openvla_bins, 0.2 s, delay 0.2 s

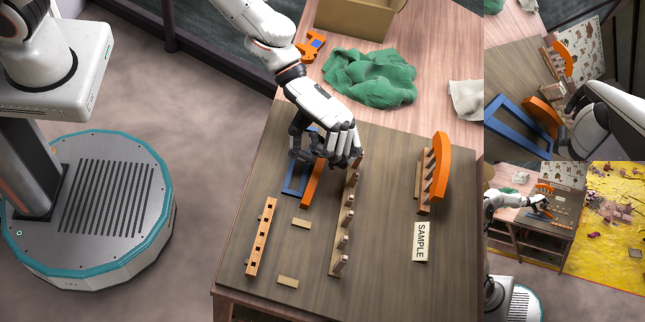R 164 14 900, -8 93 37, 92 22 -34, 17, tips 24 39 154, 24 94 157, 9 62 105, -14 57 94, -31 56 84. Base. Camera 838, 5 -53 -84

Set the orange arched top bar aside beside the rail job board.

128 133 135 128 128 128 32 128 128 128 128 128 128 128 128 128 128 128 128 128 128 128 128 128 128
